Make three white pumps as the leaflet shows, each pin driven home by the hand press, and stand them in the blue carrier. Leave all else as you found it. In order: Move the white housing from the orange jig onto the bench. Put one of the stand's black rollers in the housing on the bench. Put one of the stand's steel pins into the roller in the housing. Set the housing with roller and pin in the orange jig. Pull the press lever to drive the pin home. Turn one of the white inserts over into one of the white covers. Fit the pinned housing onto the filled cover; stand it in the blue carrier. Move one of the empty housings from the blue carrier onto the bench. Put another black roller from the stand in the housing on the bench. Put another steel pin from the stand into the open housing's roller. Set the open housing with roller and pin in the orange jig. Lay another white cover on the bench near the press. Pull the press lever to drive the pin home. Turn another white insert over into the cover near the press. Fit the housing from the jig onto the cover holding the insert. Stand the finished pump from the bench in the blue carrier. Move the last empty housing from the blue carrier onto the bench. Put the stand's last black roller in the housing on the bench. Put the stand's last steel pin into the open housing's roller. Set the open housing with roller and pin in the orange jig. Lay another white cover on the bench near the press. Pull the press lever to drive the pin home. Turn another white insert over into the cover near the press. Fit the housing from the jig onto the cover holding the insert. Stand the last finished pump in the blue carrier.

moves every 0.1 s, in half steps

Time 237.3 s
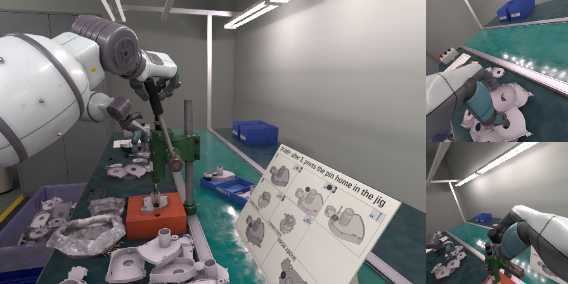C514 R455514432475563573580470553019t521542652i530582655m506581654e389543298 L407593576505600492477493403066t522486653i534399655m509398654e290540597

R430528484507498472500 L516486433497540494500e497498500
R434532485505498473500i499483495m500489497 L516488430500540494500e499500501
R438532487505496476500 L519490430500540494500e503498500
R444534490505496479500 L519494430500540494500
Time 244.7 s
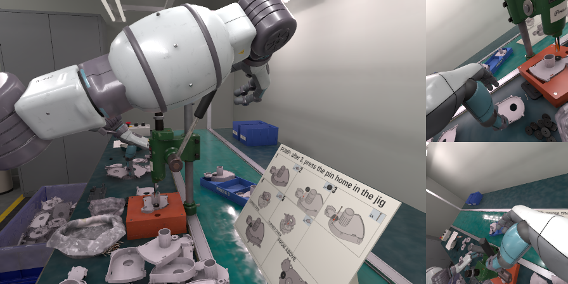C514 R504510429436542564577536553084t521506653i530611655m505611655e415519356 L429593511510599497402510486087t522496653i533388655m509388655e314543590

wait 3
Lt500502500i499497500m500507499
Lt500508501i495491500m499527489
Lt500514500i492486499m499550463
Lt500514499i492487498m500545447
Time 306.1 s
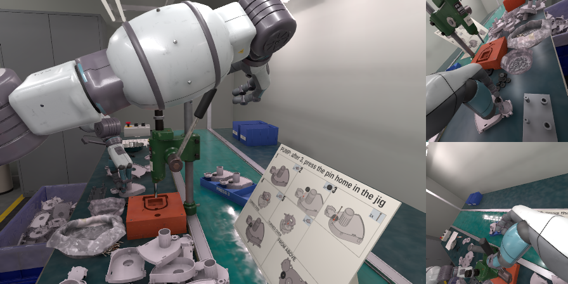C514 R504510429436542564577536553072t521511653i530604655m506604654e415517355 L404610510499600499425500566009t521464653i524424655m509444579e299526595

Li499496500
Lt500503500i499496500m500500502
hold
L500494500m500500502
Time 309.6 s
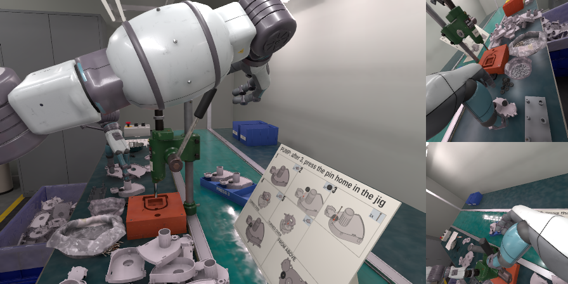C514 R504510429436542564577536553072t521511653i530604655m506604654e415517354 L401596512497600500426498567057t521493653i521386655m509446593e294522595

L480502514500504503500t501491496i500510500
L478504515501504501500t502490488i500510497
L477506516501502501500t502490483i500510491
L478508515500502503500i502510486
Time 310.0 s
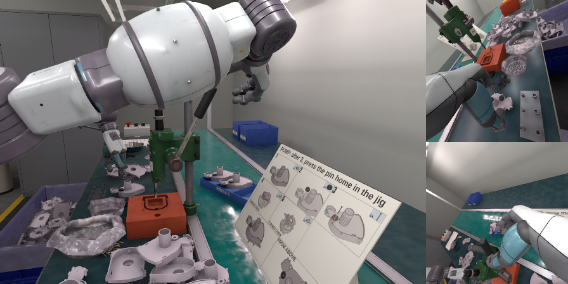C514 R504510429436542564577536553072t521511653i530604655m506604654e415517354 L397597515496600500427497569035t524479639i522401648m509446593e290524596

L478508515500502503500t501494491i503509484
L478508515501502501500t500493496i502508490
L478508515t500490498i502508496
L477508513500502500500t500491499i501509499
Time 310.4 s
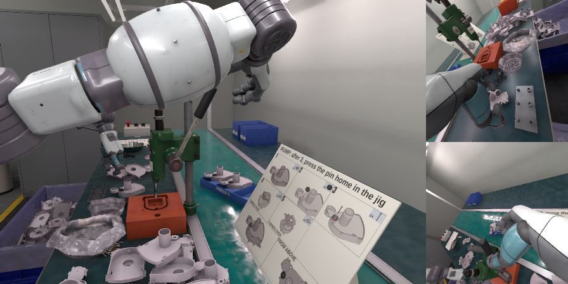C514 R504510429436542564577536553072t521511653i530604655m506604654e415517354 L392598518495600501428496569020t524469633i525412635m509446593e285526597

L476508512t500495500i501511500e470504503
L476508512t501497500i501507500e469506505
L478510512500502497500t500495500i500505500e472508502
L478512512t500502500i500501500e472510502
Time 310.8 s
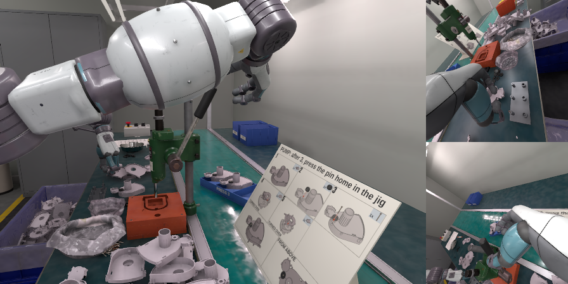C514 R504510429436542564577536553072t521511653i530604655m506604654e415517354 L388600521496600501429497570009t524463633i526422635m509446593e279528598

L477512511499500499500t500502499i501504499m500500499
L478512509499500499500t500501500i500502500m500500501
L481512509t500497500
L483512508500500497500t500496500m500500501
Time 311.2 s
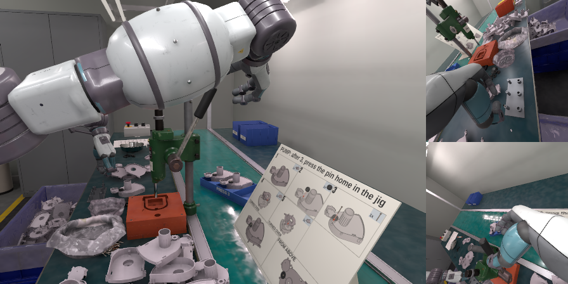C514 R504510429436542564577536553072t521511653i530604655m506604654e415517354 L384602522497600500429498570009t524464633i526424635m509446593e273530598

L487512507t500495500
L489512505497498497500t500499499i500502499m500500499
L493512504t500497498i501505498m500500496
L493510504499500499500t500499500i500500501m499500500
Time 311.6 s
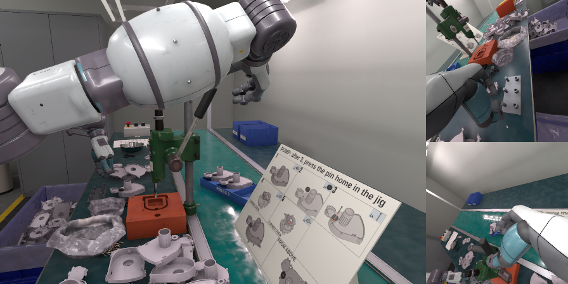C514 R504510429436542564577536553072t521511653i530604655m506604654e415517354 L382605523499600499428500570004t524460632i527427634m509446591e269532598

Li500501500m500500501
Li500497501
Li500498500
hold
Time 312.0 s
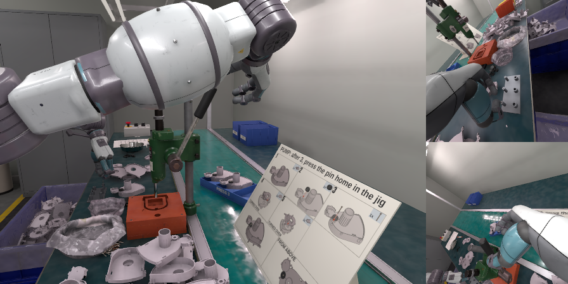C514 R504510429436542564577536553072t521511653i530604655m506604654e415517354 L381605524499600499429500570005t524460633i527424635m509446593e268532598

L500502500
hold
hold
hold
L500512500
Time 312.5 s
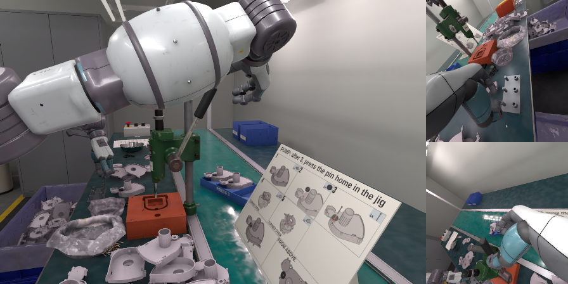C514 R504510429436542564577536553072t521511653i530604655m506604654e415517354 L381605524499600499429500570005t524460633i527424635m509446593e268532598

L500522500
L500528500
L500524500
hold
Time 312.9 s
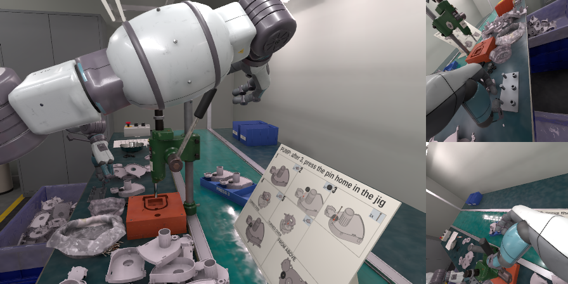C514 R504510429436542564577536553072t521511653i530604655m506604654e415517354 L381611524499600499429500570005t524460633i527424635m509446593e269533598

L499506499
hold
hold
hold
Lt500496500i500503500
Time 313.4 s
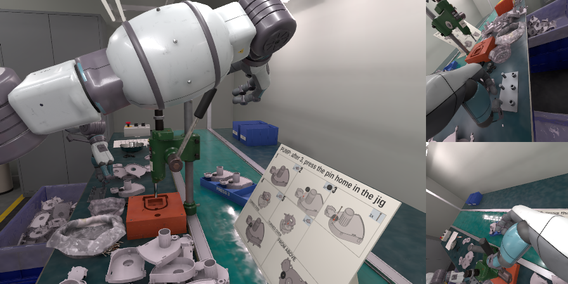C514 R504510429436542564577536553072t521511653i530604655m506604654e415517354 L381611523499600499429500570005t524460633i527424635m509446593e269533598

Lt500495500i500505500
hold
Lt500497500i501505500
Lt500497500i501505500
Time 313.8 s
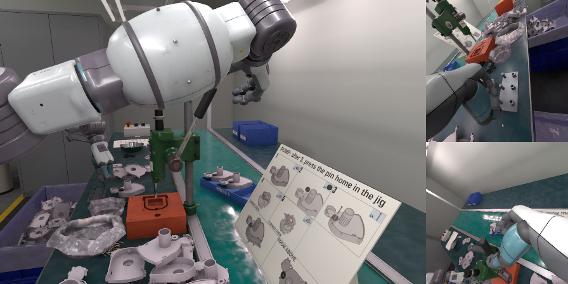C514 R504510429436542564577536553072t521511653i530604655m506604654e415517354 L381611523499600499429500570000t524455633i527430635m509446593e269533598

Li501505500
Lt500497500i500504500
Lt500501500i499500500
Lt500499499i500501499m500500499
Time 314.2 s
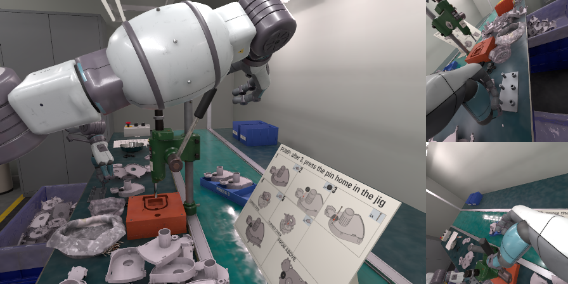C514 R504510429436542564577536553072t521511653i530604655m506604654e415517354 L381611523499600499429500570000t524454633i527433636m509446593e269533598

Lt501497498i501503498m500501496
Lt501496498i501504498
Lt501496498i501504498m500500496
L501494501t500496499m500500496
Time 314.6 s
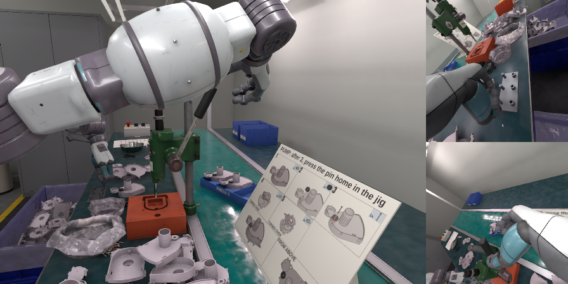C514 R504510429436542564577536553072t521511653i530604655m506604654e415517354 L381611523499600499429500570000t525452632i528434635m509446588e269533598

L501482501m500500496
L504470499i500504498m500500496
L513464493500496500500t500498499i500502499m500500496
L533462480500488500500e535478500
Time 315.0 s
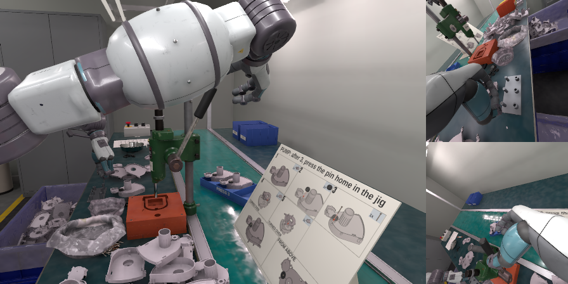C514 R503510429436542564577536553072t521511653i530604655m506604654e415517354 L383605523499600499427500569000t524452632i528435635m509446582e269532598

L558458465500480500500m500499498e564466495
L578462451501474499500e589460493
L585474447501468501500m500499500e605460486
L581492454500468500500i500503499
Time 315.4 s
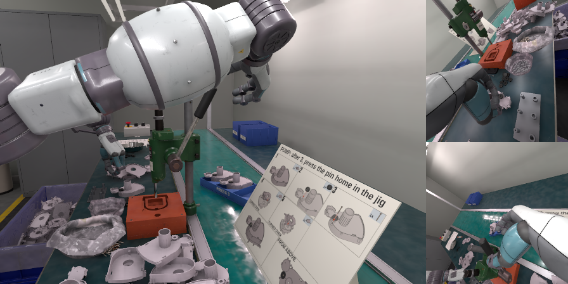C514 R504510429436542564577536553072t521511653i530604655m506604654e415517354 L398598513498600499416499554000t524452632i528435635m509445581e285525597

L565518467501472499500t500497499m500499499
L540528481500482497500t501496498i501504498m500499498
L517520492t501495498i501505497
hold
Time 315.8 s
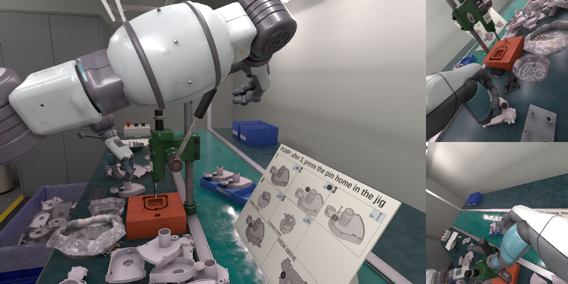C514 R504510429436542564577536553072t521511653i530604655m506604654e415517354 L405602510499600499410499544000t524452633i528435635m509444580e297523595

L499500501501498499500t500497499i500503498m500500499
Lt500498499i500502499
L500500500500500500500m500500501
Lm500501502
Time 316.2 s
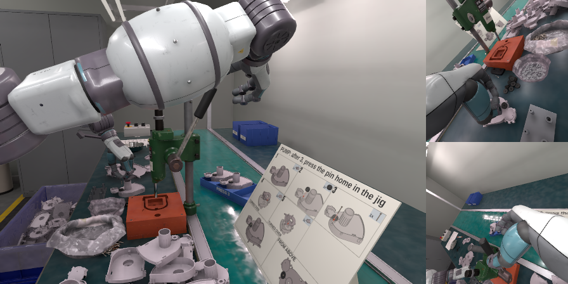C514 R504510429436542564577536553072t521511653i530604655m506604654e415517354 L405602510499600499410500544000t524452633i528435635m509444580e297523595

hold
hold
L497510503493504504500m500500501
L496518504486506508500
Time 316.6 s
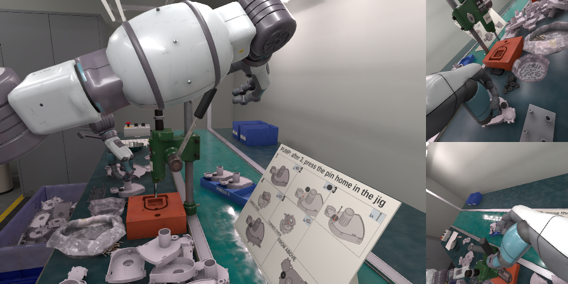C514 R504510429436542564577536553072t521511653i530604655m506604654e415517354 L405603510498600496411500545000t524452633i528435635m509445581e297524595

L497526506484506509500i500503499
L498524504
L499516501496502501500
hold
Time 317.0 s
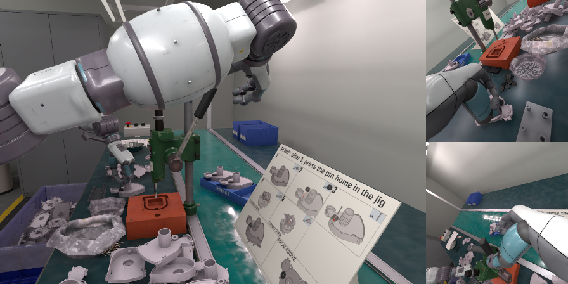C514 R504510429436542564577536553072t521511653i530604655m506604654e415517354 L404607511494599490412500548000t524452633i528435635m509445581e296526595

L500500500499500501500t500497499
hold
L500500500
hold
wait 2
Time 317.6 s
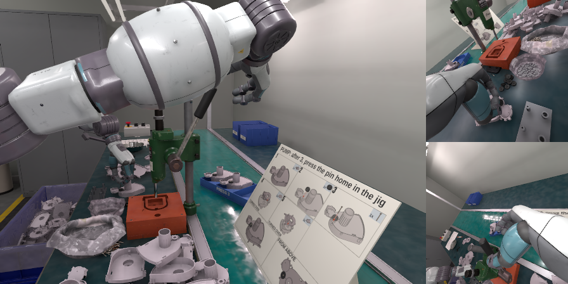C514 R504510429436542564577536553072t521511653i530604655m506604654e415517354 L404607511494599490412499547000t524452633i528435636m509445581e296527595

L500490500e500492500
L500480500e496486498
L500474500
L500478500
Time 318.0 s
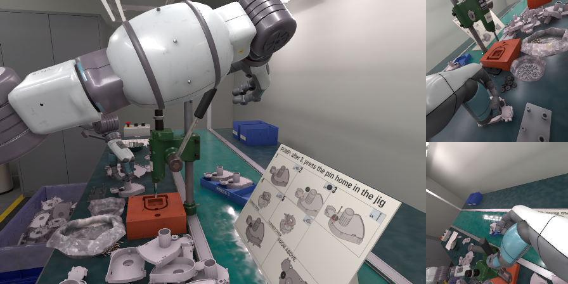C514 R504510429436542564577536553072t521511653i530604655m506604654e415517354 L404604511494599490412499547000t524452633i528435636m509445581e296525595

L501486501
hold
hold
L500500500
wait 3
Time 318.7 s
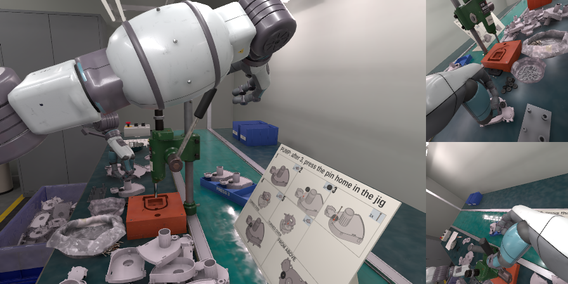C514 R504510429436542564577536553072t521511653i530604655m506604654e415517354 L404602511494599490412499547000t524452633i528435636m509445581e295524595

L499510499505500490500
L496518498508498485500
L494524497508498485500i501503498
L497520497505500490500
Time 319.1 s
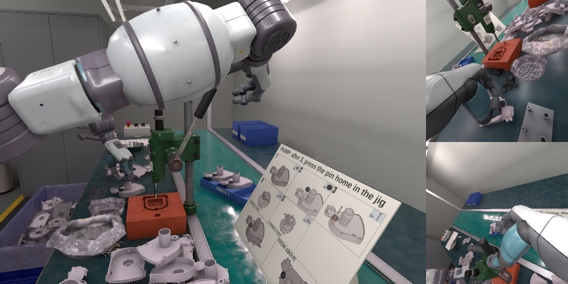C514 R504510429436542564577536553072t521511653i530604655m506604654e415517354 L404605511501600494412504547000t524452633i528435636m509445581e294526596

L499514499
hold
hold
hold
hold
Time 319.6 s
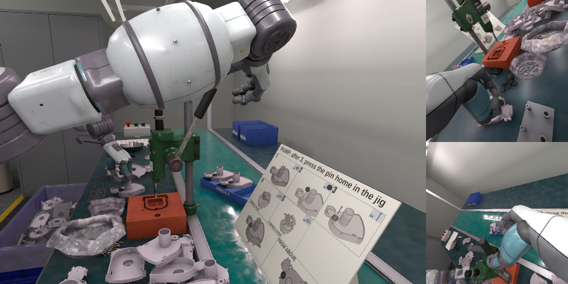C514 R504510429436542564577536553072t521511653i530604655m506604654e415517354 L404607511503600495412505547000t524452633i528435635m509445581e293527596

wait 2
L500490500
L500482500
L500476500
L500478500
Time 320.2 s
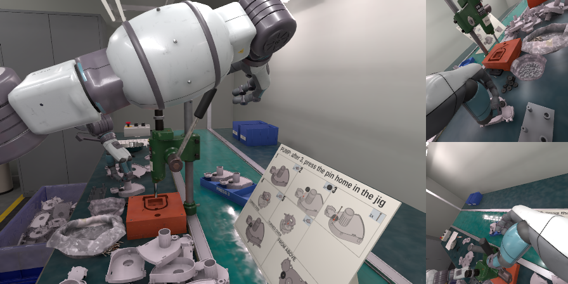C514 R504510429436542564577536553072t521511653i530604655m506604654e415517354 L404604510503600495412505547000t524452633i528435635m509445581e293526596

L501486501
L501494501
hold
hold
hold
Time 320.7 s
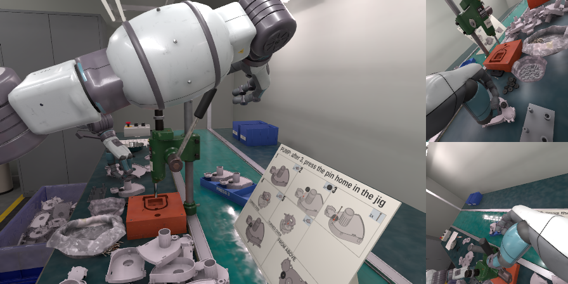C514 R504510429436542564577536553072t521511653i530604655m506604654e415517354 L404602511503600495412505547000t524452633i528435635m509445581e292526596

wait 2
L501512499501500504500e513494496
L503522500503500509500e520490495
L503526500
L501522501501500504500
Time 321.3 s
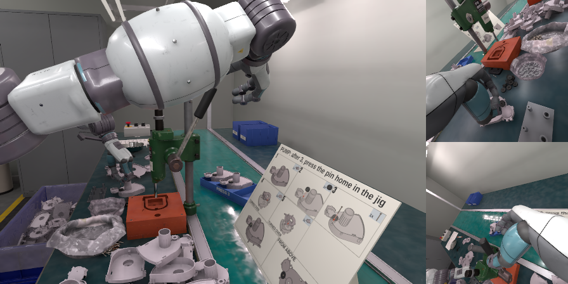C514 R504510429436542564577536553072t521511653i530604655m506604654e415517354 L404605511499600496412501547000t524452633i528435635m509445581e295525595

hold
L499504501
hold
hold
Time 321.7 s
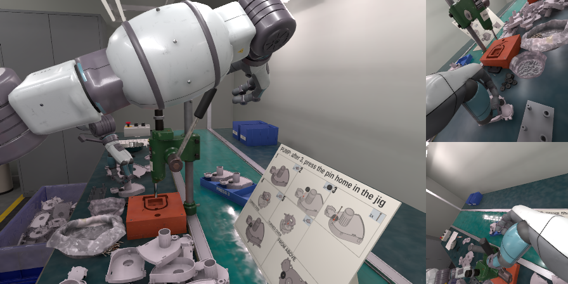C514 R504510429436542564577536553072t521511653i530604655m506604654e415517355 L404607511499600496412501547000t524452633i528435635m509445581e296525595

hold
hold
hold
L500500500497500500500
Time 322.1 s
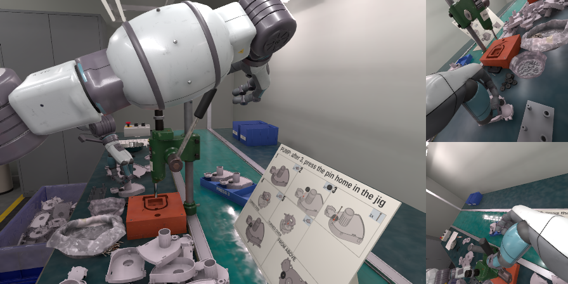C514 R504510429436542564577536553072t521511653i530604655m506604654e415517354 L404607511499600496412501547000t524452633i528435635m509445581e296525595

L500500500496500498500
L500500503496500498500
hold
L500500500
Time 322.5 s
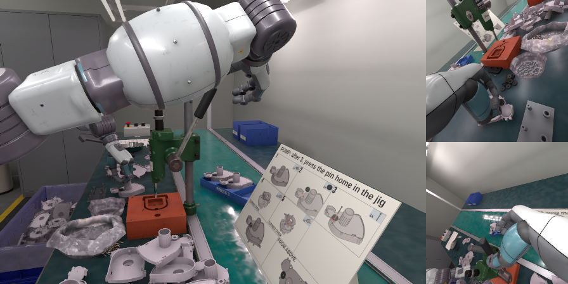C514 R504510429436542564577536553072t521511653i530604655m506604654e415517355 L404607511499600494412502547000t524452633i528435635m509445581e295526595

hold
hold
hold
L500500500497500500500
L500500500496500501500
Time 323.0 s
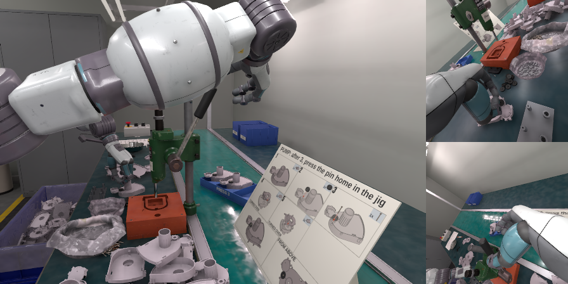C514 R504510429436542564577536553072t521511653i530604655m506604654e415517355 L404607511499600493412503547000t524452633i528435635m509445581e295526595

L501500501496500501500
L500500500
hold
hold
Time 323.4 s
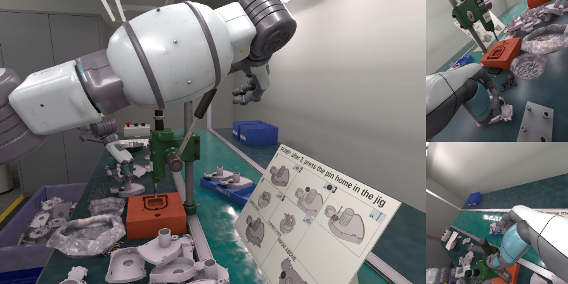C514 R504510429436542564577536553072t521511653i530604655m506604654e415517355 L404607511499600491412503547000t524452633i528435635m509445581e294526596

hold
hold
L500500503
hold
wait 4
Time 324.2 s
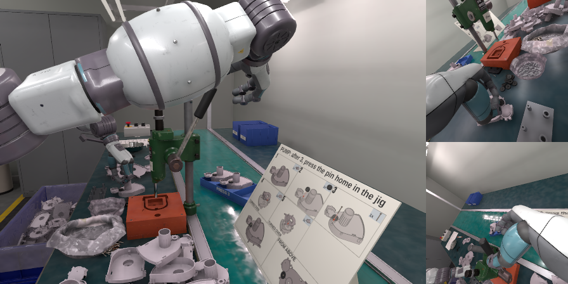C514 R504510429436542564577536553072t521511653i530604655m506604654e415517355 L404607511499600491412503547000t524452633i528435635m509445581e294527596

L500500500497500497500
L499500501496500493500
hold
hold
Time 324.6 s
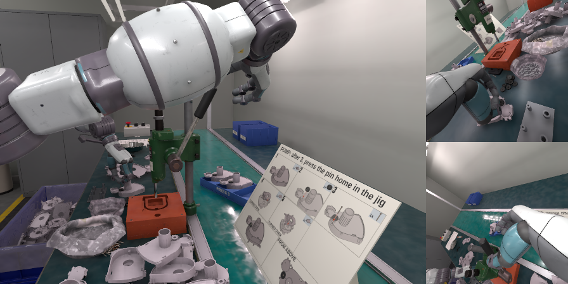C514 R504510429436542564577536553072t521511653i530604655m506604654e415517355 L404607511502599489412507547000t524452633i528435635m509445581e292528596

hold
hold
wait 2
L500502500
L500504500
